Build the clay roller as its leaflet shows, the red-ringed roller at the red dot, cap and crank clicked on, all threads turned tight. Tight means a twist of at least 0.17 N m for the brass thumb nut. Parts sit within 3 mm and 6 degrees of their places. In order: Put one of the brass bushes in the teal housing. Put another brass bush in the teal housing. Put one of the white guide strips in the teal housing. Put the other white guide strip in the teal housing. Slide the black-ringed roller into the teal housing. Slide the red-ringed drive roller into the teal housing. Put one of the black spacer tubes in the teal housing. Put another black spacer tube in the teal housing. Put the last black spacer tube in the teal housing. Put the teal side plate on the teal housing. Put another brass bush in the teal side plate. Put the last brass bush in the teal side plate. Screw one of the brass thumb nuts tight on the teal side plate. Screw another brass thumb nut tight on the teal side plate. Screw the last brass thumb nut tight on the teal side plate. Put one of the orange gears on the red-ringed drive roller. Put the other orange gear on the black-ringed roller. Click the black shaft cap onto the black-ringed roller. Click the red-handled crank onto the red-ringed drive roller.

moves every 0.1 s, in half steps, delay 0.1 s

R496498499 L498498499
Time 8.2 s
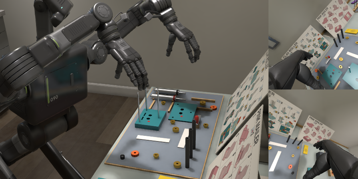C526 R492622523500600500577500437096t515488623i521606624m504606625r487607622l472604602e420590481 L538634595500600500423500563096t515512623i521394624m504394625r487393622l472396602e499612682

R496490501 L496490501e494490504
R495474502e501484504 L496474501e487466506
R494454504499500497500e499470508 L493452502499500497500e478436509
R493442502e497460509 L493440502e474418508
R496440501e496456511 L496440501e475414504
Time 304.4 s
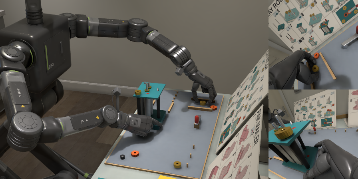C526 R503694570523565573595500470067t515492624i516602625m506545563r490543556l478542551e409647493 L564694613500600500405500532032t515477624i524430626m507430625r490459566l478461559e495633684

L498500499501500498500t500496500i500506500m500505500
Lt500496500i500506500m500505500
Lt500496500i500506500m500505500
Lt500501500i500501500m500505500
Rt501527503 Lt500497499i499503499m500501499
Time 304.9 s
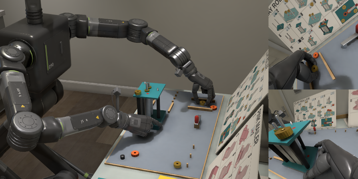C526 R503694570523564573595500470067t515492624i516602625m506545563r490543556l478542551e409647493 L564695612500600500405500532020t515473625i524438626m507437626r490459566l478461559e495633684

Lt501491498i499504498m500502498r500500499l500500499
Lt501486497i499506498m500503498r500500497l501500497
Lt501487497m499504498
L499494502t501487497i499506498m499505498r500500497
L497486501t501488497i499507498r500500497l501499498
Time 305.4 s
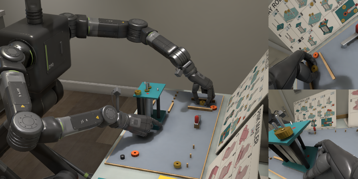C526 R503694570523564573595500470067t516492624i516602625m506545563r490543556l478542551e409647493 L564695613500600500405500532018t515471624i524439626m506438625r490459563l479461557e495633684

L489468494t501492498i499505499m500504499l501500498
L474444485r500500497l500500498
L455426472l500500498
L437414461500502500500r500499497l500500498
L425414453e504458495
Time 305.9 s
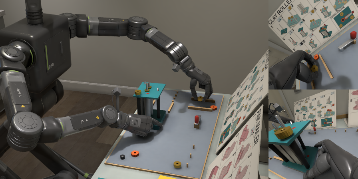C526 R503694570523564573595500470067t516492624i516602625m506545563r490543556l478542551e409647493 L560686610501600500405501532018t515471624i524439626m506438625r490460559l479460554e495630685

L420412451t501490497i499506498l500499498e506454489
L417412448t502488497i499507498m500505498r500499498e505454480
L418416450e504460476
L418414448500502500500r499499499l500499499e504458472
L415420447i498507498r499499499e504460465
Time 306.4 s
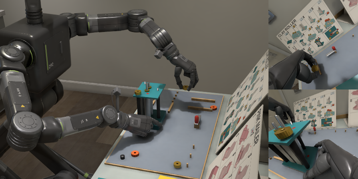C526 R503694570523565573595500470067t516492624i516602625m506545563r490543556l478542551e409647494 L542667598501600500405501533018t515471624i525439626m506438625r490458556l478459551e496620683

L411428444t501492498i498505498m500504498e502462456
L406442440499502502500r500499500e501466449
L411464444
L423488452m500503499
L445506468
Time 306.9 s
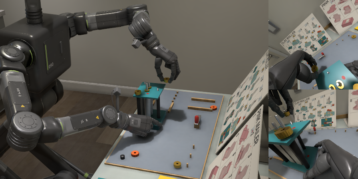C526 R503694570523564573595500470067t516492624i516602625m506545563r490543556l478542551e409647494 L522652584501600500406501534018t515472624i524439625m506438625r490457556l478459551e497611673

L470516483
L489516496
hold
hold
hold
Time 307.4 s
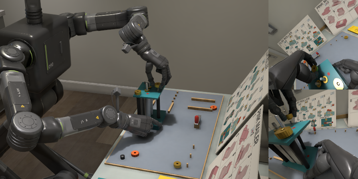C526 R503694570523564573595500470067t516492624i516602625m506545563r490543556l478542551e409647494 L515655580500600500406500534018t515472624i524439625m506438625r490457556l478459551e497613668

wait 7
L499498504
hold
hold
Rt499527503
hold
hold
L497502501502500501500
L497504503
L497506503504500501500
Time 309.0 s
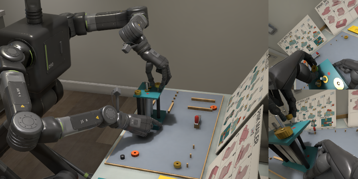C526 R503694570524564573595500470067t516492624i516602625m506545563r490543556l478542551e409647494 L515655580500600500406500534018t515472624i524439625m506438625r490457556l478459551e497613668

L499506504
L499506502
L499504502
hold
hold
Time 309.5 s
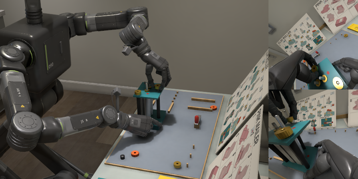C526 R503694570523564573595500470067t516492624i516602625m506545563r490543556l478542551e409647494 L515656580499600502406499534018t515472624i524439625m506438625r490457556l478459551e497613667

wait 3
L499500502498500499500
L499502504
L499504504
hold
hold
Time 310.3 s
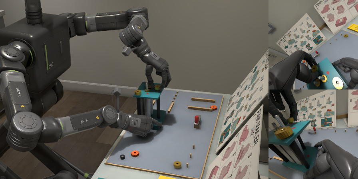C526 R503694570523564573595500470067t516492624i516602625m506545563r490543556l478542551e409647494 L515657580500600501406499534018t515472624i524439626m506438625r490457556l478459551e497614668

L499498502t500490498
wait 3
L499500502498500499500
L499502504497520501500
L499502504497556501500
L499500504499586502500
L501500503500600500500t501489497m500504499
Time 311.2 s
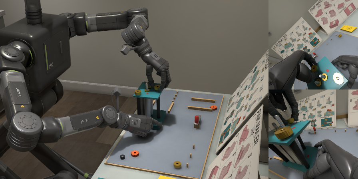C526 R503694570523564573595500470067t516492624i516602625m506545563r490543556l478542551e409647494 L515658580499600500415499553018t515471624i524439625m506438625r490457556l478459551e497615671

L501500503498604499500i499507499
L501500503498604499500t500488496i499507498m500505498
L501500503498602499500
L502500501500602500500
L502500501499604502500t499488497
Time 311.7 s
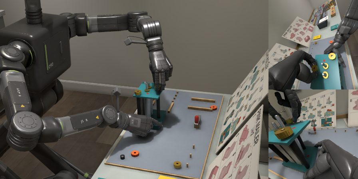C526 R503694570523564573595500470067t516492624i516602625m506545563r490543556l478542551e409647494 L515658580500600501480499598018t516471624i524438626m506438625r490457556l478459551e497621679

L502500501499604502500
L502500501497604501500
L502500501498604499500
L500500500498584499500
L500500500500548500500
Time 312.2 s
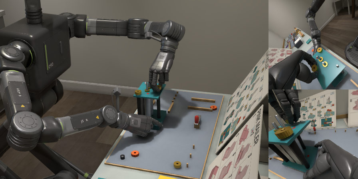C526 R503694570524565573595500469066t516492624i516602625m506545563r490543556l478542551e409647494 L515658580500600500559500581017t516471624i524438626m506438625r490457556l478459551e497625666

hold
hold
hold
L499502502500496500500t499494499i499504499m500502500
L499502504500482500500t501500500i500501500m500501500
L499504504501446498500t500501500i500499500m500499500
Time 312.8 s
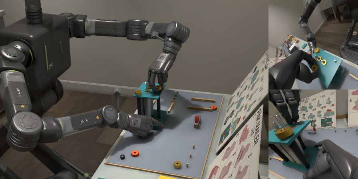C526 R503694570524564573595500469066t516492624i516602625m506545563r490543556l478542551e409647494 L515658580500600500568500573018t516471624i524438626m506438625r490457556l478459551e496625659

L501504504501408498500t500501500i500498500m500498500e507502589
L500502506500388500500t500502500i500497500m500498500
L498498506498384499500t500503500i500497500m500497500
L497498503498390499500t500502500i500497500
L496498501498394499500t500500499m500498499e498488531
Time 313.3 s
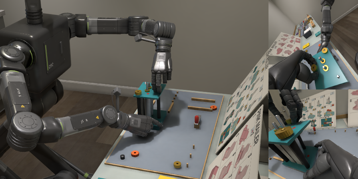C526 R503694570524565573595500469066t516492624i516602625m506545563r490543556l478542551e409647493 L515658580500600501509499600024t515474624i524435626m507435626r490457556l478459551e497624676

L496498501497394501500t500499500i499498500m500499500e498518499
L497498501498388499500
L497498501500380500500t500497501i499505500m500503501r500503510l501502509
L498498499500376500500t500495500i500506500m500505500
L498498499500390500500t499495500m500505500
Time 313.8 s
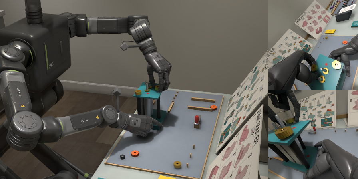C526 R503694570524564573595500469066t516492624i516602625m506545563r490543556l478542551e409647494 L514658581499600500429499570025t516474624i523434626m507433625r490458558l478459552e497624676

L497498501501436498500t500498499i500502499m500502499
L499498504501492498500t501494498i499503498m499503498r500500499l500500499
L501498504500554500500t502489497i499505498m499506497r500500497l500500497
L501498504500594500500t502487496i499506498
L501498504500614500500t501488497r500500497l501500497
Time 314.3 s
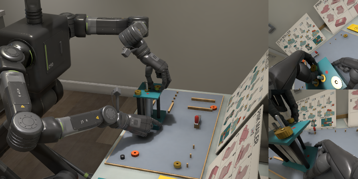C526 R503694570523564573595500470066t516492624i516602625m506545563r490543556l478542551e409647494 L514659580500600500408500540018t515470624i524437625m506436625r490460565l479461558e497623669

L501498503500616500500i499507498r500500497e497506552
L501498503499616502500t499489497l501499498
L502496501497614501500r500500497l500499498
L502498501497612501500
L503496499498610499500t498489497r500499497l500500498
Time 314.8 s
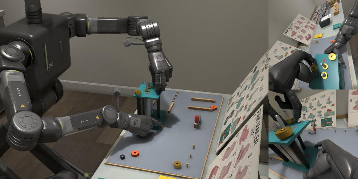C526 R503694570523564573595500470066t516492624i516602625m506545563r490543556l478542551e409647494 L514659581499600501476499597017t517469624i524437625m506437625r490460560l479460555e497626679

L501496498498614499500
L501496498497618501500t498490498i499506499
L501496498497596501500t499495499i500503500m500502500
L498496499497560501500t500500499i500499500m500499500r500501501l500500501
L498498499498494499500t500501500e503492510
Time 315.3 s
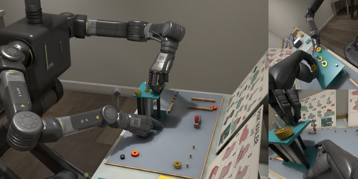C526 R503694570524564573595500469066t516492624i516602625m506545563r490543556l478542551e409647494 L515658580500600501559500581018t517470624i524437626m506437625r490459558l479460553e496628663

L499498502500432500500t500501500i500498500m500498500e506500568
L499498504500394500500t499501500i500497500m500497500
L498498506498384499500
L497498503498388499500
L495498502498392499500
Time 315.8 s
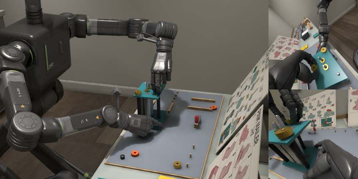C526 R503694570524565573595500469066t516492624i516602625m506545563r490543556l478542551e409647493 L515658580500600501517499599023t517472624i524434625m506434625r490460559l478460554e497627674

L496498501499392502500e498514506
L496498501499386502500e498528480
L498498499499380502500t498498500i500502500m500501500r500499507l501501506
L498498499501376498500t498495500i500504500m500504500
L498496499501378498500i500505500
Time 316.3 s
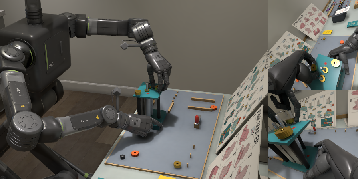C526 R503694570524564573595500469066t516492624i516602625m506545563r490543556l478542551e409647493 L514659581499600500434499575024t517472624i524434625m506433625r490460560l479460555e497628676

L497496501501418498500i499500500m500504500
L499498502500472500500t501497499i499501499m500501499
L501498504502538501500t502492498i499503499m500504498r500500498l500500498
L501500504502584501500t503487496i499506498m500505497r500500497
Rt500525503 L501498504500612500500l501500497e500506572
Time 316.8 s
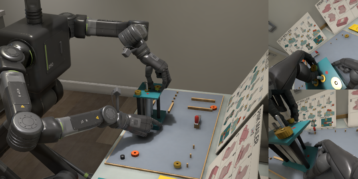C526 R503694570523564573595500470066t516492624i516602625m506545563r490543556l478542551e409647494 L514658580500600500407500536019t515470624i523436625m506435625r490459565l479461559e497628667

L501498503500620500500t500488496i499507498m500505498r500500497
L501498503500618500500r500500497l501500497
L502498501497614501500t499489497
L502496501497614501500r500500497l500500498
L500496500497614501500l500500498
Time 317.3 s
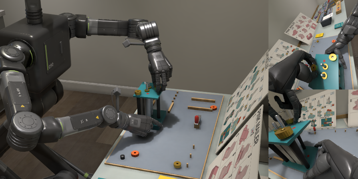C526 R503694570524564573595500469066t516492624i516602625m506545563r490543556l478542551e409647493 L515659581500600501472499596018t516469624i523436625m506436624r491460561l480461555e496630678

L500496500500616500500r500499497l500500498
L501498498500618500500i499506499m500504499
L499496497499600502500t499495499i500503500m500502500r500500499
L496496499499562502500t500501500i500500499m500500499r500501501l500500501
L497498501500500500500i500499500m500499500
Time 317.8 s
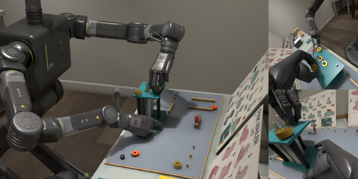C526 R503694570524565573595500469066t516492624i516602625m506545563r490543556l478542551e409647493 L515658580500600500558500581018t517469624i524436625m506436625r491459558l479461553e496630662

L497498503501436498500t500501500i500498500m500498500e504508561
L498498506500394500500t499501499i500497500m500497500r500500501
L496498505500382500500t500501500m500499500
L497498503499384502500
L496498501498388499500t499501500m500499500r500500502l500500502e498506537
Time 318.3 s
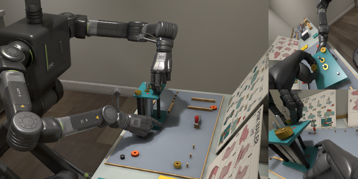C526 R503694570524565573595500469066t516492624i516602625m506545563r490543556l478542551e409647494 L515659581500600501517499598023t517472624i524433625m506434624r491460559l479461554e496630673

L496498501498388499500m500499500e496528505
L496498501498384499500t499501500r499500503
L497498501499380502500t499498501i500501501m500501501r499500505l500500505
L497498501500376500500t499496501i500503501m500503501l500500504
L497498501500382500500t500495500i500504500m500504500
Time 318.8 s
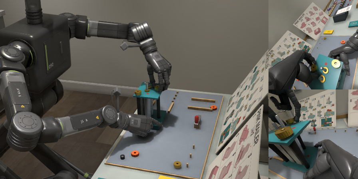C526 R503694570524564573595500469066t516492624i516602625m506545563r490543556l478542551e409647493 L514658581500600500432500573025t515473624i524433625m506433625r490460563l479461557e496633674

L497498501501424498500t500496500i500506500m500505500
L499498502501476498500t501495498i500503499m500502499
L501498504502542501500t502490497i499504499m500504498r500500498l501500498
L501500504502590501500t502485495i499505498m500505497r500500497
L501498504502618501500t501486496l501500497
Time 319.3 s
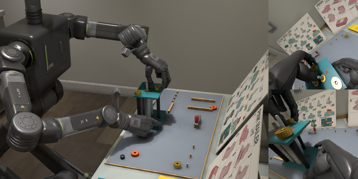C526 R503694570523564573595500470066t516492624i516602625m506545563r490543556l478542551e409647493 L514658580500600500407500538018t515470624i524436626m506436625r490460565l478461559e496632666

L501498503500626500500i499506498m500505498r500500497
L502498501499622502500r500500497l501500498
L502498501497622501500l501499498
L502498501497618501500t499487496r500500497l500500498
L501498498497618501500
